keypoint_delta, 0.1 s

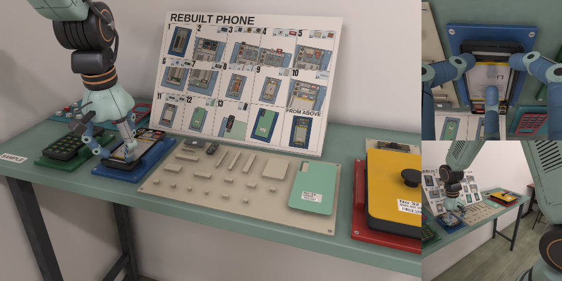R -192 353 616, 5 99 14, -66 -7 75, 43, tips 0 -29 146, 25 16 146, -26 15 146. Camera 397, -1 48 88, 100 2 0

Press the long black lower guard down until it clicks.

R500510500503500497497500503t500500500i500499500m500500500
